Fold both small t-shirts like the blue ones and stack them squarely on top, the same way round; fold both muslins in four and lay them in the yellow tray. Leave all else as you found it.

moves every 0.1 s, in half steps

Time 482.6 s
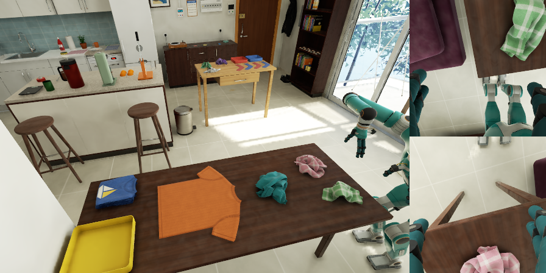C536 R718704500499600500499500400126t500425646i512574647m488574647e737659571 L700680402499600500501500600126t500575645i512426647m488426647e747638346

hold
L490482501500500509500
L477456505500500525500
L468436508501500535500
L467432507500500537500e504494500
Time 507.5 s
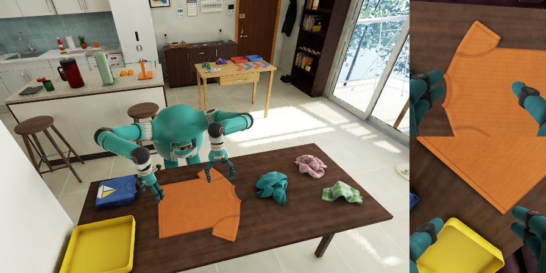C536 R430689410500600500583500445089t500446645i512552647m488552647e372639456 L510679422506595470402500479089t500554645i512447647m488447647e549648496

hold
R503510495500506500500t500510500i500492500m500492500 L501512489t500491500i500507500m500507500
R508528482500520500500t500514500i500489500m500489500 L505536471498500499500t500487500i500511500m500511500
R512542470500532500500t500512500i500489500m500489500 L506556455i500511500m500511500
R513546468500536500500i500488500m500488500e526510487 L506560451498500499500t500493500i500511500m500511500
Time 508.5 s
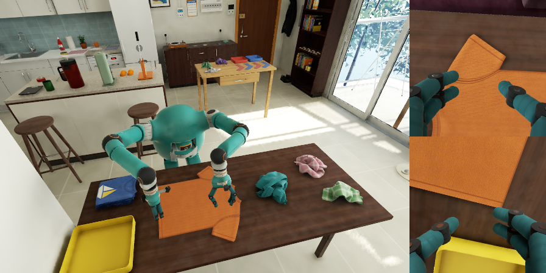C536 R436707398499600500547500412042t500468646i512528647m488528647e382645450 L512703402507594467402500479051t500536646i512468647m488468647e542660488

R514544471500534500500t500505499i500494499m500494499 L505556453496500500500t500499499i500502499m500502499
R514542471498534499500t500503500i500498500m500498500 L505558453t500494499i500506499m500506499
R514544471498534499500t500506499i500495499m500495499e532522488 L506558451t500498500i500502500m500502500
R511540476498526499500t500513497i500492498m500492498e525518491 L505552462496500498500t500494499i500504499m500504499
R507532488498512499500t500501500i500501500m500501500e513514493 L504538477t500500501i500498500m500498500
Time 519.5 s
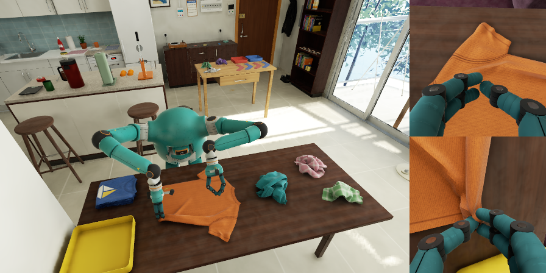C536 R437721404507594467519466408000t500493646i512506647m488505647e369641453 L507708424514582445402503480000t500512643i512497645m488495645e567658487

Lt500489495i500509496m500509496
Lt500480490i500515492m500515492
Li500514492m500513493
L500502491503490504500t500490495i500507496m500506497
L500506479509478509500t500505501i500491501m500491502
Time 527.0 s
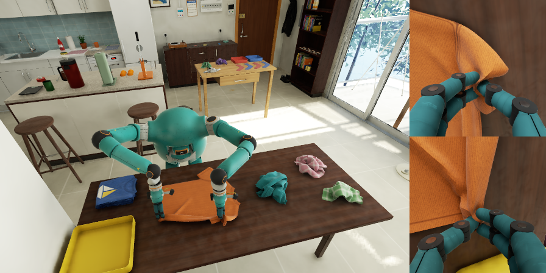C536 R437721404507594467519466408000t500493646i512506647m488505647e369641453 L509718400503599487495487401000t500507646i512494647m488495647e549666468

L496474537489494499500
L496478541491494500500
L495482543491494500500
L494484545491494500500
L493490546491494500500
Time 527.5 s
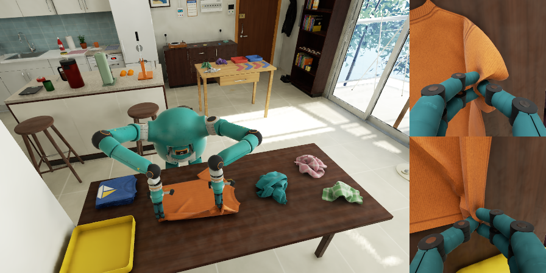C536 R437721404507594467519466408000t500493646i512506647m488505647e369641453 L507713411505597477500477403000t500507646i512494647m488495647e558663476

L495494547491494500500
L495498547491494500500
L494500545493494501500
L496502528496496500500
hold
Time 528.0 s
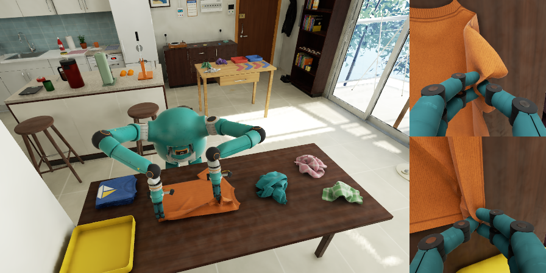C536 R437721404507594467519466408000t500493646i512506647m488505647e369641453 L506712421506595471504470405000t500507646i512494647m488495647e564662481

L499502502
hold
L500500500
hold
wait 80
R499504502496500500500 L499506511496496500500
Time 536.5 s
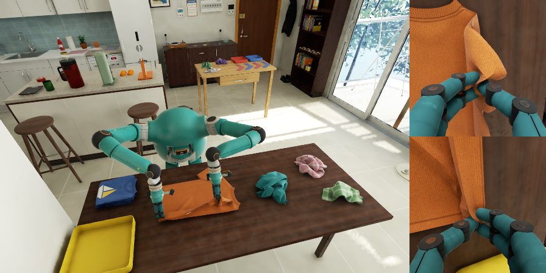C536 R437721404507594467519466408000t500493646i512506647m488505647e369641453 L506712421506596471504471404000t500507646i512494647m488495647e564662481

R498510504492500498500 L497514521491494500500
R500512504490500497500 L496518528488494500500
R498512504488500498500 L499516527488494500500
R498512504488500498500 L499516527490492501500
R500510504490498497500 L497518526490492501500
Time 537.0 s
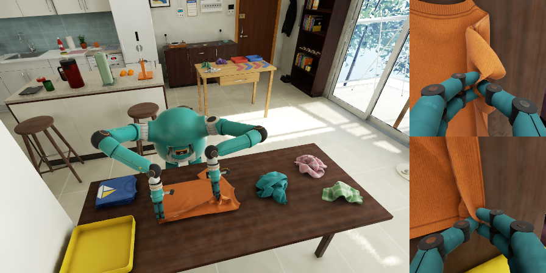C536 R437724405509590458518457412000t500493646i512506647m488505647e368641454 L505716428508592463510462408000t500507646i512494647m488496647e567663485

R500510504492498498500 L497520521491494500500
R498510504492500498500 L499522515493496501500
R499512502492500498500 L499524513493496501500e504504505
R501512503494500499500 L499524513493496501500
R501510503494500499500 L498522512493496501500
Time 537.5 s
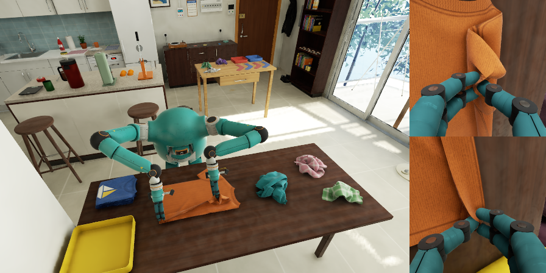C536 R437727406511587452518450415000t500493646i512506647m488505647e367642453 L505722432509589456515455412000t500507646i512494647m488496647e569665486

R499510502494500499500 L497524514493496501500
R499512502494500499500 L497524514493496501500
R499510502494500499500 L499522513493496501500
R500506500496500500500 L500514509
hold
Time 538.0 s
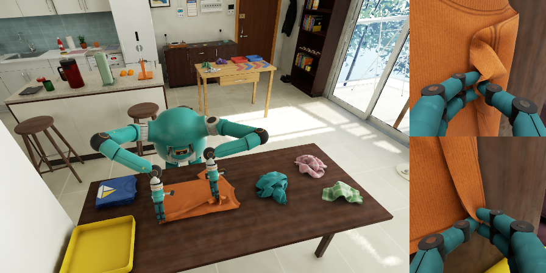C536 R436729406511584447517446418000t500493646i512506647m488505647e367644453 L504728435510587451518450415000t500507646i512494647m488496647e569668486

Li500520489
hold
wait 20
R499502502508500502500t500522487i500483491m500483491e508490502 L499500502503500499500t500478487i500517491m500515491
R499500502519500503500t500507494i500497496m500497496 L499500502506500501500t500492494i500504496m500503496
R499498502520500504500t500490499i500511499m500511499 L500500504506500501500t500508499i500491499m500490499
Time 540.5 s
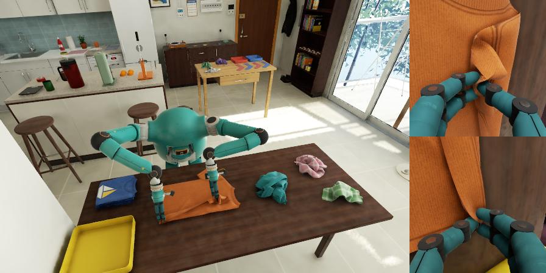C536 R436729406510587452518451414000t500493646i512506647m488506647e368642453 L504728436510588453518452414000t500507646i512494647m488495646e569668486

R498498504520500504500t500485500i500515500m500515500 L500500504506500501500t500513500i500487500m500486500
R500500504522500505500t500483501i500516501m500517501 L500498504508500502500t500515501i500486501m500485501
R501500503523500504500t500490500i500509500m500510500 L501498503508500502500t500509501i500491501m500491501
R501500503523500504500t500497500i500503500m500504500 L500500504506500501500t500503500i500497500m500497500
R499500506520502504500 L498500504506500501500
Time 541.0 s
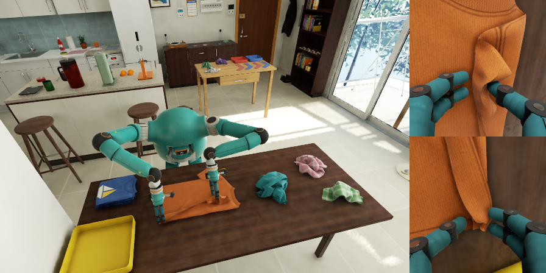C536 R436729408506596471520471407028t500477645i512521647m488522646e370643452 L504728437509591459518458411024t500521646i512480647m488480646e569667486

R498500512519502503500m500499500 L497496505510500503500t500499500m500501500
R495500518517500502500t500501500 L498492508512500502500
R496500520516500504500 L499488511514500503500
R495500522516500504500 L499488511514500503500
R496500523516500504500 L499490511514500503500
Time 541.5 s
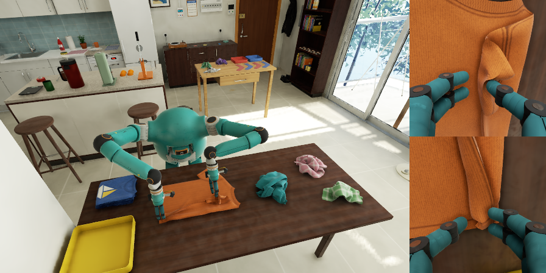C536 R435729413503599487520486403026t500478645i512521647m488521646e371645451 L504726439506595469519468407022t500520646i512480647m488481646e569666486

R495502522517500502500 L497490510514500503500
R495502522517500502500e505500498 L497490510512500502500e495488497
R495498522514500503500 L497488510512500502500
R496482523510500503500 L497478510516500504500
R496468523 L498468512519500503500
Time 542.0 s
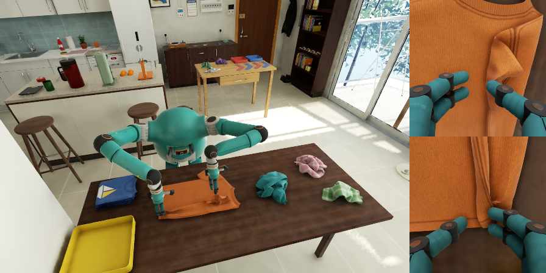C536 R434728419500600500521500402026t500478645i512521647m488521646e371645451 L503722442504598482520481404022t500520646i512480647m488481646e568663486

R495460522 L498464512519500503500
R495458522 L496462511519500503500
R497458521 L496462511519500503500
R498462520 L498466512517500502500
R498476512 L498480508511500501500
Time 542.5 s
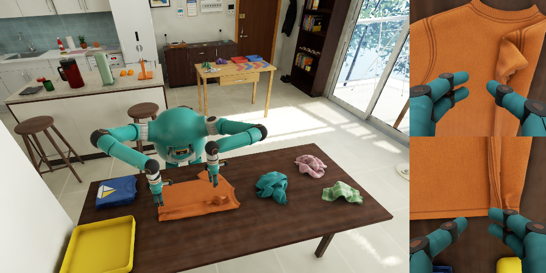C536 R432717425500600500521500402026t500478645i512521647m488521646e367639455 L502712446501600498520498402022t500520646i512480647m488481646e566660485

hold
R499500502
hold
L502500496500502500500t500504500i500497500m500496500
L506502481500516500500
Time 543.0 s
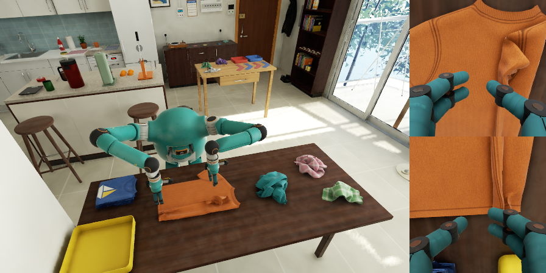C536 R432716426500600500521500402026t500478645i512521647m488521646e367639455 L502711446500600500520500402023t500521646i512480647m488481646e566660484

L511504463500530500500i500497500
L514504453500536500500
L514504453499538502500
L514504453499538502500
L514504453500536500500e485500485
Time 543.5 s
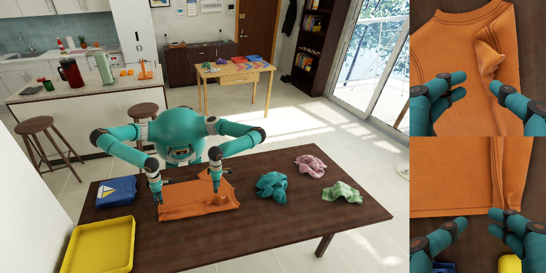C536 R432716426500600500521500402026t500478645i512521647m488521646e367639455 L505712435500600500488500401030t500524646i512477647m488477646e564663481

L513504452500536500500
L512502454500538500500
L513504455500538500500
L513506455498536499500
L511514463497534501500
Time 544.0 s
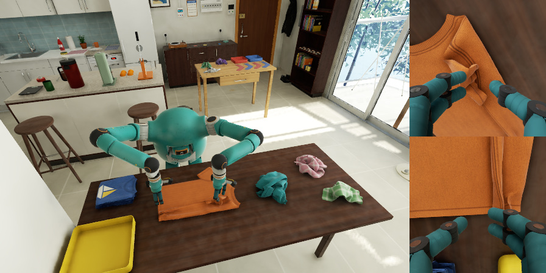C536 R432716426500600500521500402026t500478645i512521647m488521646e367639455 L509714422500600501455501411030t500524646i512477647m488477646e560664477

L508524473499532502500
L505528478500532500500
L505528478498532499500
L505528478498530499500
L506528481500528500500
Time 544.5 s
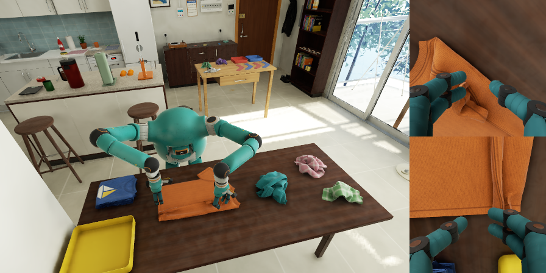C536 R432716426500600500521500402026t500478645i512521647m488521646e367639455 L511721416500600500431500428030t500524646i512477647m488477646e557668474

L501528498500518500500
L499528515
L496528523
L495526522
L494518528
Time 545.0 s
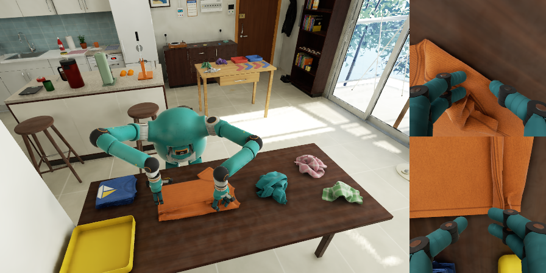C536 R432716426500600500521500402026t500478645i512521647m488521646e367639455 L510728418500600500425500433030t500524646i512477647m488477646e559672475

L494506536
L493500537
L493502537
L494502536
L493502537
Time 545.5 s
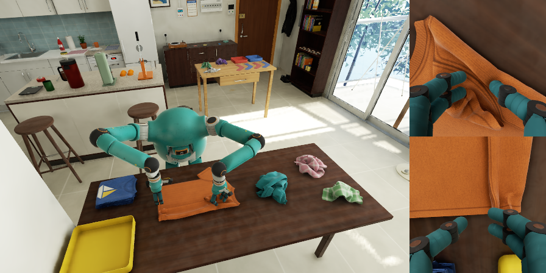C536 R432716426500600500521500402026t500478645i512521647m488521646e367639455 L508729428500600500425500433030t500524646i512477647m488477646e564671479

L493502537
L493502537e511488513
L495502534e509492512
L496502532e513494514
L496506532e511498513
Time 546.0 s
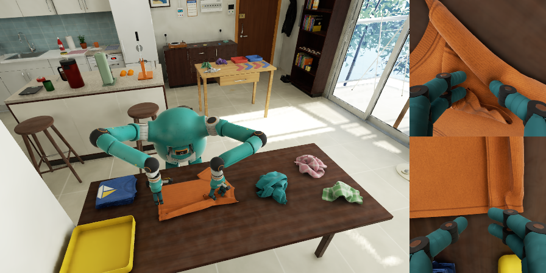C536 R432716426500600500521500402026t500478645i512521647m488521646e367639455 L507730438500600500425500433030t500524646i512477647m488477646e567670483

L495504529
L495504529
L495504529
L496502532
L495502534
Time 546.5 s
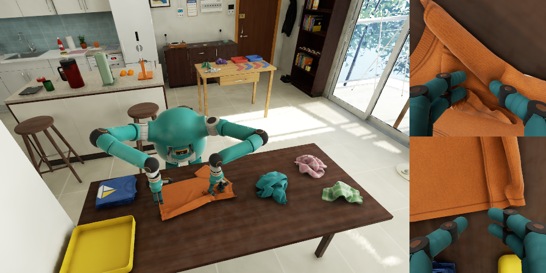C536 R432716426500600500521500402026t500478645i512521647m488521646e367639455 L506731446500600500426500433030t500524646i512477647m488477646e569669486

L493502533
L494502531
L496502532
L495502534
L493502533
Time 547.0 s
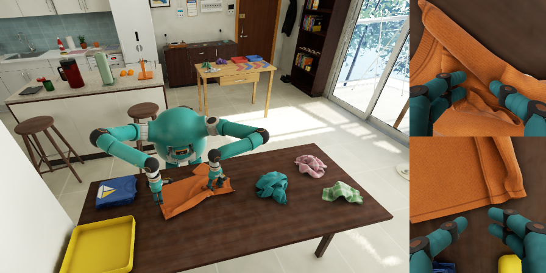C536 R432716426500600500521500402026t500478645i512521647m488521646e367639455 L504731455500600500426500433030t500524646i512477647m488477646e571669489

L494498531500498500500
L493480526500488500500t500500499
L491458520500476500500
L489448517503470499500
L490448515503468499500t500500501
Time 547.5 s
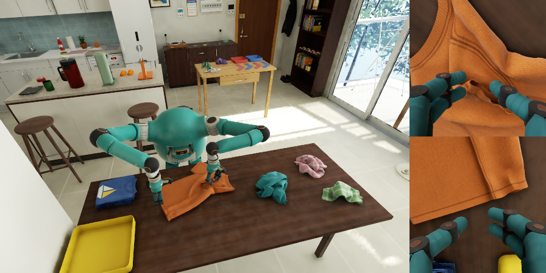C536 R432716426500600500521500402026t500478645i512521647m488521646e367639455 L502724461500600500436500423030t500524645i512477647m488477646e572665490

L490448515500468500500t500500501e494466503
Re503494504 L492450514500472500500e496466503
L495468509500482500500e497486501
Le498496499
R501502498 L500502500
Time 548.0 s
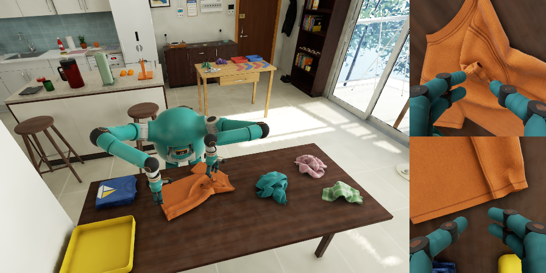C536 R432716426500600500521500402026t500478645i512521647m488521646e367638456 L500714464500600500453500412030t500524646i512477647m488477646e571660490

hold
hold
R520500527500496500500t500498500i500502500m500502500 L507502495500514500500t500504500i500496500m500496500
R540502552500492500500 L516506488500528500500t500512500i500488500m500487500
R550502562500490500500 L519508486500534500500t500515500i500485500m500485500
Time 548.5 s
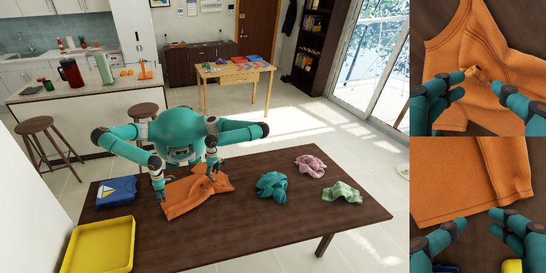C536 R436716431500600500523500403029t500477645i512522647m488522646e369637455 L502715463500600500444500417037t500528646i512474647m488474647e571661491

R550504562500492500500 L519506486500534500500
R549504561501492498500e537486500 L517506486500534500500
R549504561501490498500e540484502 L517506486500532500500t500502500
R548502563500490500500e540492497 L518506485500532500500
R548502563500490500500e538506489 L519508486500534500500
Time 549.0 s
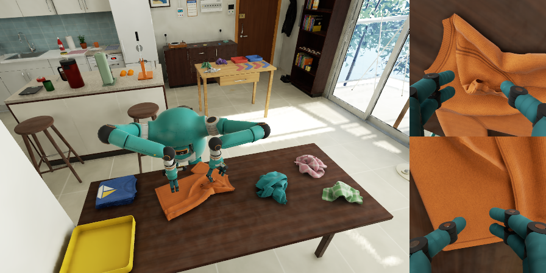C536 R449717448500600500532500405030t500476645i512523647m488523647e379634455 L507716459500600500421500438060t500539646i512462647m488462646e573663493

R549504561501490498500e542506491 L518508487500534500500
R549504561501492498500e549498497 L517506486500532500500
R548502563500492500500 L517506486500532500500
R548502563500490500500 L519506486500534500500
R549504561501490498500e555510496 L519508486500534500500
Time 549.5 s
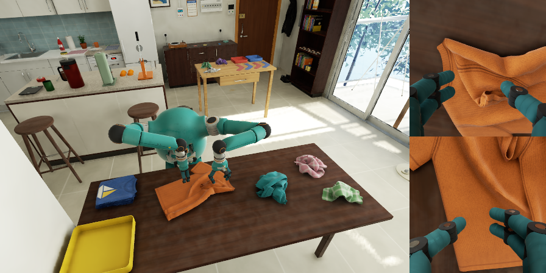C536 R462718465500600500540500408030t500476645i512523647m488523647e393633454 L512718455500600500406500466060t500539646i512462647m488462646e575664495

R546506557501492498500e552520492 L517508486500530500500
R531520542e544518495 L512516491500518500500
R517534523500498500500e531514497 L508524493
R508540514 L507528495
R507538513 L506528497
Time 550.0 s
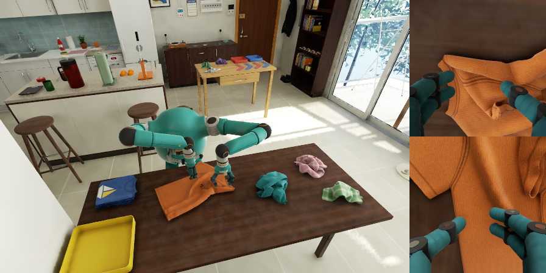C536 R469724475500600500544500410030t500476645i512523647m488523647e404638453 L515723453501600500402501479060t500539646i512462647m488462646e576667496

R505524507 L504516497
L502506501
R500500500
L500500500
hold
hold
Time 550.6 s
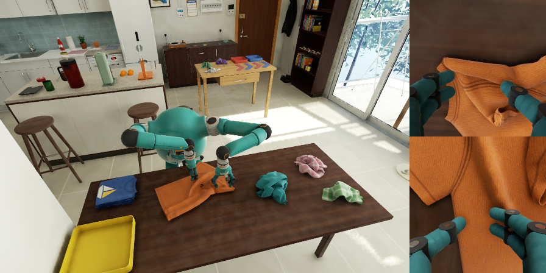C536 R470727476500600500544500410030t500476645i512523647m488523647e405639453 L515725452500600500402500479060t500539646i512462647m488462646e576667496

R500504500 L500506500
R500510500 L500512500
R500512500 L500514500
R500512500 L500514500
R500510500 L499514502
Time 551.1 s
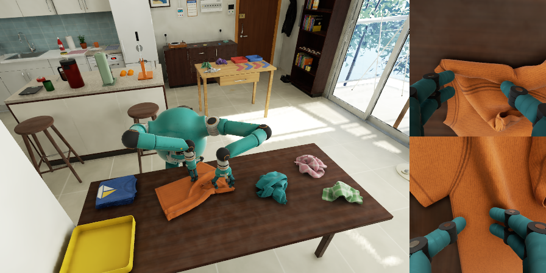C536 R470730476500600500543500410030t500476645i512523647m488523647e406640452 L516728452501600500402501479060t500539646i512462647m488462646e576668496

R500510500 L500514500
R500512500 L500514500
R500512500 L500514500
L500510500
L500504500
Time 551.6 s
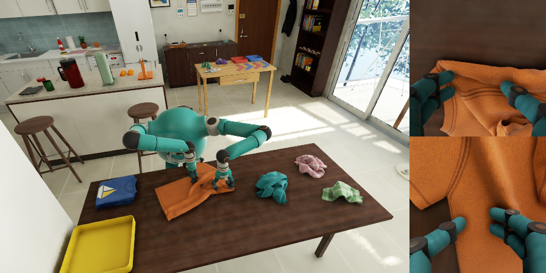C536 R470732476500600500544500410030t500476645i512523647m488523646e407642452 L515731452500600500402500479060t500539646i512462647m488462646e576670496

hold
hold
L500506500
L501508498t500501500
R502504496500502500500 L503508490e499498497
R502504492500504500500 L503508481t500501500e494498490
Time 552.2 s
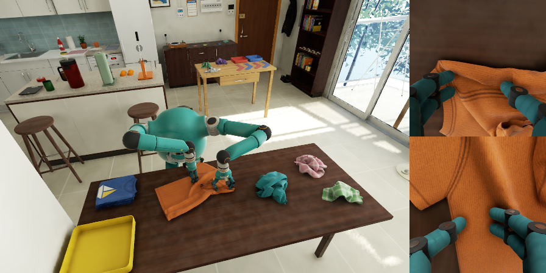C536 R470732475500600500543500410030t500476645i512523646m488523646e407642452 L516732451500600500402500479060t500539645i512462647m488462646e576670496

R504504489502506501500 L505506475t500501500
R503504486502506501500 L506506473
R502504488500506500500 L506506473
R504504489500506500500m500501501 L506506473
R504504489500506500500 L506506473
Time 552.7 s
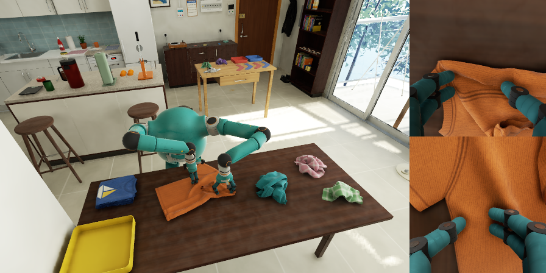C536 R471732473500600500538500408029t500476645i512522646m488522646e407642451 L516732445500600500402500479060t500539645i512462647m488462646e575670493

R502504488500506500500 L506506473
R502504488500506500500i500502501m500502501 L506506473
R502504488500506500500 L506506473
R505504487500506500500 L507506474t500500501
R505504487500506500500t500500501m500503501 L507506474
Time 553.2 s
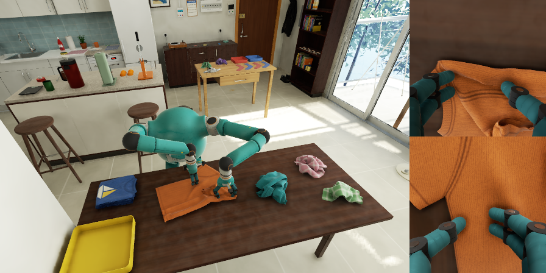C536 R472732470500600500533500406029t500476645i512522647m488522647e407643451 L518732438500600500402500479060t500539645i512462647m488462646e573671490

R504504489500506500500i500502501 L506506473
R502504488499506502500 L505506475
R502504488499506502500t500501500i500502500 L505506475
R503504486500506500500i500502500 L506506473
R503506486500506500500m500502500 L506506473
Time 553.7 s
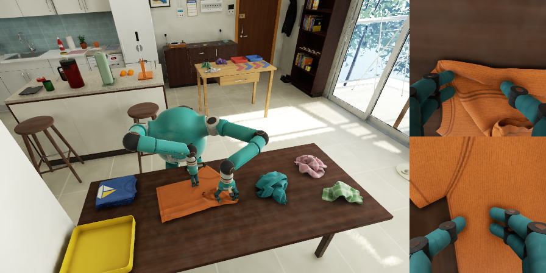C536 R473732468500600500528500404030t500476646i512523647m488523647e407643451 L519732432500600500402500480060t500539646i512462647m488462646e571672487

R502504488500506500500 L506506473
R502504488500506500500 L506506473
R502504488500506500500 L507506474
R502504488500506500500t500501499e505498503 L507506474
R504504489500506500500 L506506473
